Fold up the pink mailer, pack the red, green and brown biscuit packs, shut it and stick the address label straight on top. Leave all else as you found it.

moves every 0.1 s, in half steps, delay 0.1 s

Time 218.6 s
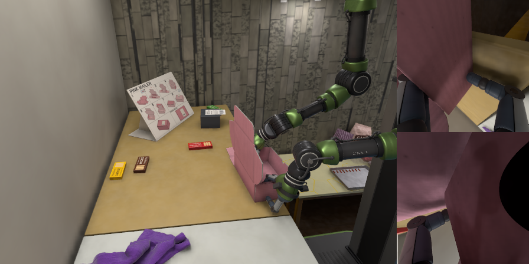C526 R539658499438564455539475411000t500493626i512506629m488508629e659580525 L554657443461572558494560420012t500514628i512484629m488486631e661581413

R500510500497504504500i500491494 L484500497502506500500
R500510500497506504500m500490495 L480500496502508500500m500512494
R500510500497506504500 L482502496m500512493
L490502498
hold
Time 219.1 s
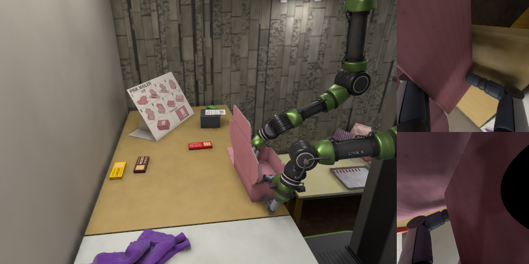C526 R539658499436564457536475410000t500493626i512506629m488508629e659580525 L551657443464573558491560420010t500513627i512484629m488487631e658581413

L500502498502502500500
hold
hold
hold
R503508496t500507497i500493496m500492497 Lt500493497i500504498m500510494
Rt500502499i500497499m500497499 Lt500498499i500502499m500504498
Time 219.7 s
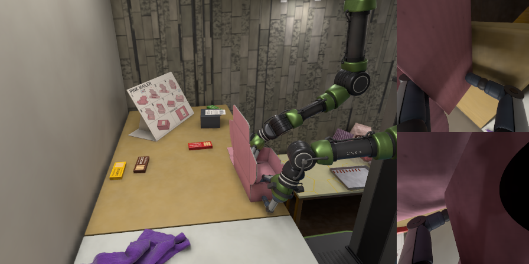C526 R539658499436564458535475410000t500493626i512506629m488508629e659580525 L550657443464573559490559420010t500513627i512484629m488487631e657581413

R503506496t500499500i500501500m500501500 Lt500501500i500499500m500499500
Rt500498500i500502500m500502500 L502502498t500502500i500498500m500498500
R504504499t500497500i500503500m500503500 L506500499498500498500t500504500i500497500m500497500
R504502499t500495501i500504500m500504500 L510498500495498493500t500505500i500496500m500496499
R506490499t500490502i500509500m500507500 L514494503488496489500t500513502i500486501m500485499
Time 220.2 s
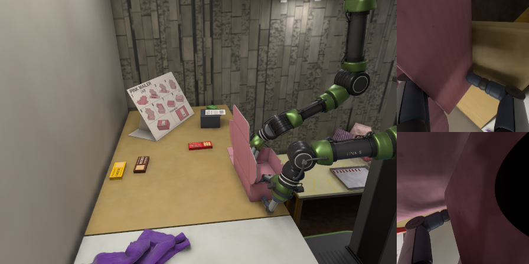C526 R538658499436564457535475410002t500491626i512509630m488510630e659580525 L550657443465573559490560420015t500515627i512482629m488484632e657581413

R504474499t500492502 L518492504485496485500t500521509i500477511m500477505
R504454499i500506501m500505501 L520490504481496484500t500523517i500474517m500474515
R502442498t500498501 L522490504479496481500t500529516i500473514m500475514
R503434496t500499501 L522492504479496481500t500524510i500484506m500483508
R503434496500500498500 L526500503480496480500t500526505i500490502m500487503
